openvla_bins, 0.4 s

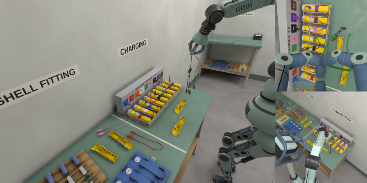R 354 -244 934, -15 61 78, 45 74 -50, 0, tips 0 -5 133, 7 3 131, -7 2 131. Base. Camera 679, -4 -85 -53

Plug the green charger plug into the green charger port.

175 114 147 128 128 127 0 128 128 128 128 128 128 128 128 128 128 128 128
